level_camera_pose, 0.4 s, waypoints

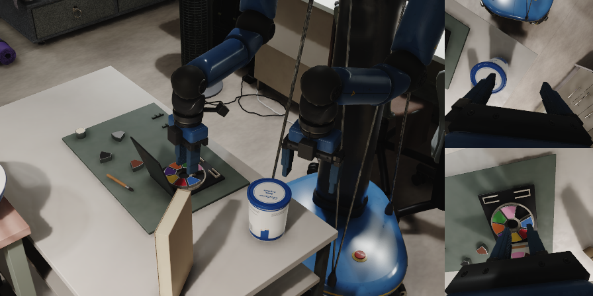R -79 938 1157, -4 100 -4, 61 0 -79, 33. L 186 837 990, 0 100 0, 87 0 -50, 94. Base. Camera 1004, 0 61 79, 100 -1 0
R480734539496600496561500421033 L547709498500600500587500450094 B500500500

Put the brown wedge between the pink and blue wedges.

R455732555471592474567500425042
